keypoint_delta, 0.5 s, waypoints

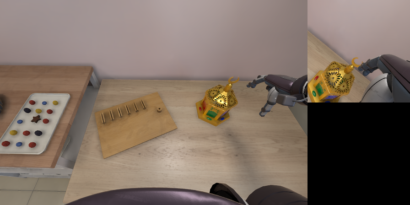R 310 323 233, -1 100 7, 7 -7 100, 81, tips 13 -10 103, 20 90 104, 5 89 105, -9 34 55, -18 32 50. Base. Head 0 56. Camera 631, 0 83 56, 100 0 0

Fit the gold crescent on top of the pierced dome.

done
